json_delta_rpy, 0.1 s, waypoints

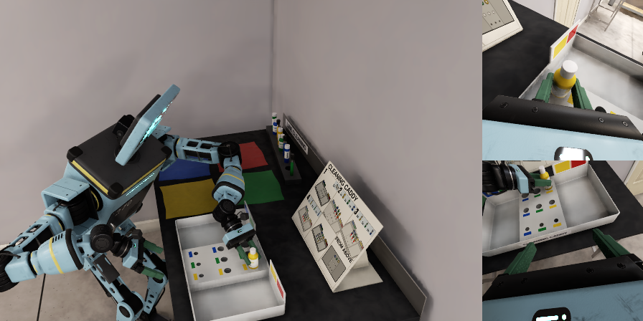R 468 -272 153, 61 48 -64, 62 -78 0, 110. L 696 -39 72, 78 -39 -49, -44 -90 0, 35. Base. Camera 1242 -1085 1216, -42 74 -53, 88 48 -2

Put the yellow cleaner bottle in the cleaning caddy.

{"right": {"position": {"x": -0.2, "y": 0.1, "z": 0.5}, "rotation": {"roll": 0.0, "pitch": 0.4, "yaw": -0.4}}, "left": {"position": {"x": 0.0, "y": 0.0, "z": -6.0}, "rotation": {"roll": 0.4, "pitch": 0.7, "yaw": 0.0}, "grip": 0.26}, "base": {"forward": -0.1, "left": 0.1, "turn_left": 0.0}}
